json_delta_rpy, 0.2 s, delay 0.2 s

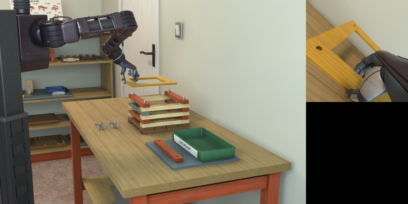R 562 -138 179, 1 -1 -100, 83 -55 1, 33, tips 12 15 104, 18 62 105, 4 61 105, -9 36 47, -18 35 43. Base. Camera -1029 -1426 544, 79 57 -23, 58 -81 -1

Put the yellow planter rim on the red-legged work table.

{"arm": {"position": {"x": 4.6, "y": 4.7, "z": -45.5}, "grip": 0.23}}
